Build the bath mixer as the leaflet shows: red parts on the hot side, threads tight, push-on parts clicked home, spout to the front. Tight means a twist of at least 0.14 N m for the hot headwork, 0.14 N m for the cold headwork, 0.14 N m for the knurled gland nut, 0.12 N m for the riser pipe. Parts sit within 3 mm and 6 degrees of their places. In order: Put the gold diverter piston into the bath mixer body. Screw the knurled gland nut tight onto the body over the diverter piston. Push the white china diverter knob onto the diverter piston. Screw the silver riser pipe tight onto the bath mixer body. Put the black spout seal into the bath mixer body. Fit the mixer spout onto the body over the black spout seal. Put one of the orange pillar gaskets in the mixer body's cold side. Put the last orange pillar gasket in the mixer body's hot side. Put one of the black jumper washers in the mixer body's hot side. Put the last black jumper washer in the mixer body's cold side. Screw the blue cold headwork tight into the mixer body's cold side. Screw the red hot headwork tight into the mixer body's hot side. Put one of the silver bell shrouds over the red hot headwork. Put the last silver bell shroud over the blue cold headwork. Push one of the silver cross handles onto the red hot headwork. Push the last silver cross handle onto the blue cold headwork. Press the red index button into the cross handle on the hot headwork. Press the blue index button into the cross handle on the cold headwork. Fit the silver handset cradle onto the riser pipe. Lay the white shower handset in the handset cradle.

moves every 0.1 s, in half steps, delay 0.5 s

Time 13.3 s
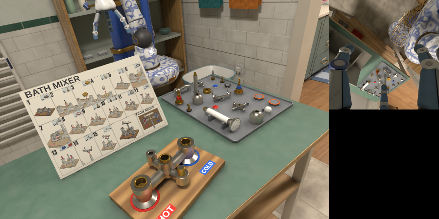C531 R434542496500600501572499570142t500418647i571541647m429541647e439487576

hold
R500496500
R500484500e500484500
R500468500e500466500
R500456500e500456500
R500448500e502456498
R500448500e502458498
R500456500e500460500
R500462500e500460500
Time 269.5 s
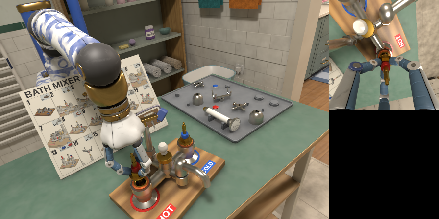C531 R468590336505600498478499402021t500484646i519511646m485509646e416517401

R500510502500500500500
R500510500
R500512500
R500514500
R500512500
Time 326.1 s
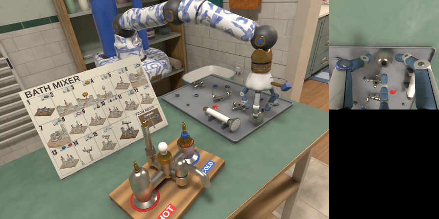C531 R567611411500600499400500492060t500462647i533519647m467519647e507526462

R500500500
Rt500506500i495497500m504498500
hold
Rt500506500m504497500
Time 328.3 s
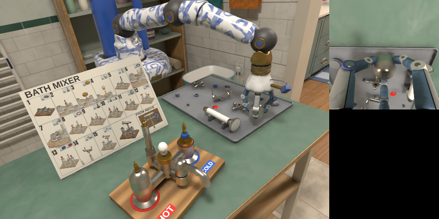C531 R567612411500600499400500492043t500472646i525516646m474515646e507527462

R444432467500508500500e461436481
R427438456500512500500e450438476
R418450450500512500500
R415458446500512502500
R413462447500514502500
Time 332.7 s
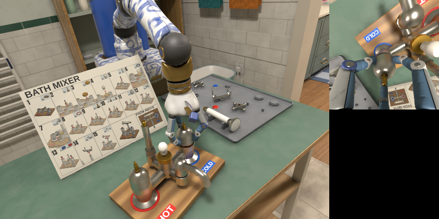C531 R500598369500600498404501527042t500472646i525515646m474515646e470511443

Rt500509497i489493496m510493496
Rt500501500i499500500m501500500
Rt500499500i501500500m499500500
Rt500499500i501501500m499501500
Rt500498500i501501500m498501500
Rt500498500i502501500m498501500
Rt500490499i507504499m492504500
Rm493504500
Rt500493500i505503500m495503500
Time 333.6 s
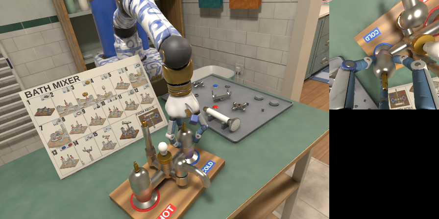C531 R500599369500600498404501527047t500470647i527516647m473516646e471512442

Rt500498500
R500484500
R500458500
R509430504500496502500
R525410513500488502500
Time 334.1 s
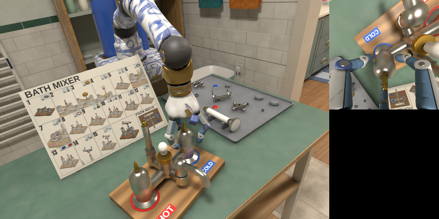C531 R500600369501600498404501527062t500461646i533520646m466519646e471512442

R552424526500476500500t500505500i495497500m504498500
R582464542498462500500t500511500i491494500m509495500
R597504555498452502500t500504500i495497499m505497500
R597526564498450502500t500513496i483490494m517490494
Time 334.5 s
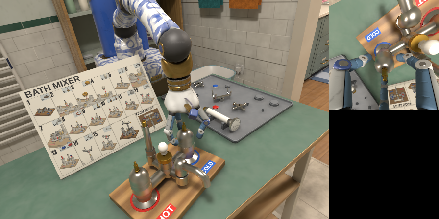C531 R500594369500600498404501527064t500460646i534520647m466520646e470510443

R589536573498450502500t500502500i497498500m502499500e531488522
R581540583498450502500t500504499i495497499m505497499
R574540589498448500500t500512497i486492495m514492495
R569538594498448500500t500500501i499499501m500500501
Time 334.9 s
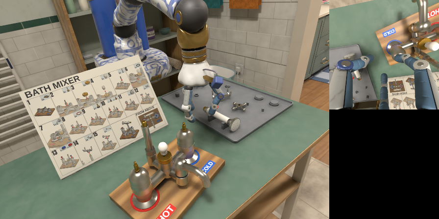C531 R513582376500600496400500505052t500467646i529517647m470517646e475503448

R563538595500450502500t500507498i492495497m509495497
R561540598498450502500t500492503i511506504m490506504
R557540598498450502500t500495502
R556538601498450502500
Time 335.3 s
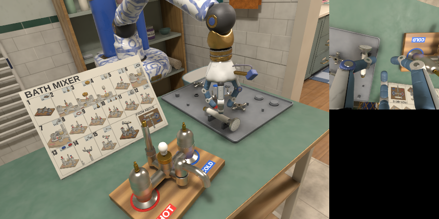C531 R532590392500600495406498467037t500472645i522513645m477513645e482501453

R555540597498452502500e531506522
R552540591498454502500
R540540573500462502500
R527538550500476502500
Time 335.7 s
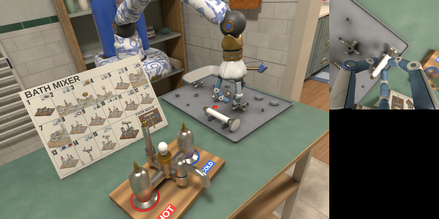C531 R546599413500600494425496434029t500475645i518510644m482511644e489497460

R515528525500488500500
R506512509
hold
hold
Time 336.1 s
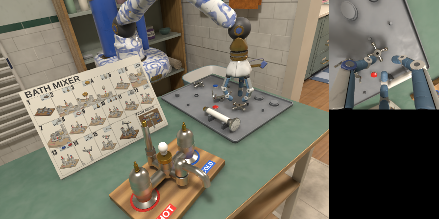C531 R558607433500600493453494412042t500471647i525514646m475514646e496498466

hold
R498516498500498500500
R498530498500498502500
R500532498
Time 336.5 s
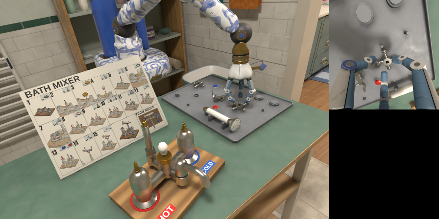C531 R560612438501600493461494408042t500471647i525514646m475514646e500501468

R500526500
R498514500
hold
R500500500
Rt500503500i498499500m502499500
